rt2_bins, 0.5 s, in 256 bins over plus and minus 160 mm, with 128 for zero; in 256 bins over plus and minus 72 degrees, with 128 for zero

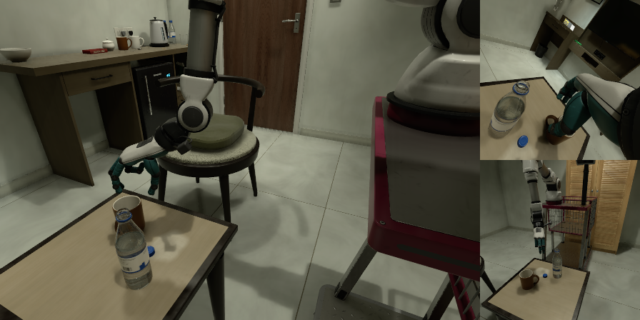R 855 94 210, 18 11 -98, 84 49 21, 57, tips 15 11 124, 24 83 125, 6 83 125, -10 40 67. Camera 407 478 572, 36 -81 -47, -91 -41 1

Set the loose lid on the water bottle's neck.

0 135 124 42 118 143 133 104 128 128 128 128 128 128 128 128 128 128 128 128
